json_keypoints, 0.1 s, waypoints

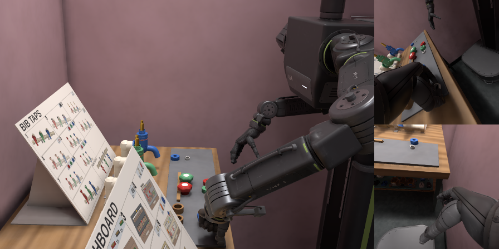R 207 -197 -24, -3 54 -84, 84 -44 -31, 81, tips 13 -10 103, 18 89 104, 3 90 105, -11 90 102, -24 88 86. L 405 325 8, 0 0 -100, 0 100 0, 6, tips 15 -25 90, 15 -51 91, 5 -37 59, -8 -34 53, -18 -33 47. Camera 573 1100 570, -11 -94 -33, -99 10 3
{"right": {"points": [210.3, -261.6, 76.7, 164.8, -174.6, -8.7, 249.3, -219.4, -40.1], "thumb": [12.6, -10.4, 103.3], "index": [17.7, 89.0, 104.3], "middle": [3.3, 89.6, 105.3], "ring": [-10.5, 89.9, 102.2], "little": [-23.7, 87.8, 85.8]}, "left": {"points": [405.6, 325.5, 127.7, 405.4, 338.1, 7.7, 405.3, 312.5, 7.7], "thumb": [14.7, -25.4, 89.9], "index": [15.3, -50.6, 91.1], "middle": [5.2, -36.6, 58.9], "ring": [-8.3, -33.8, 52.8], "little": [-17.5, -33.2, 47.5]}}

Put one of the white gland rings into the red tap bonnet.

{"right": {"points": [210.3, -261.6, 76.7, 164.7, -174.7, -8.7, 249.3, -219.3, -40.0]}, "left": {"points": [406.1, 324.8, 150.0, 405.8, 335.0, 30.0, 405.7, 315.0, 30.0], "thumb": [15.4, -30.0, 88.2], "index": [16.1, -46.0, 89.3], "middle": [5.2, -36.6, 55.9], "ring": [-8.4, -33.8, 51.6], "little": [-17.5, -33.2, 45.5]}}
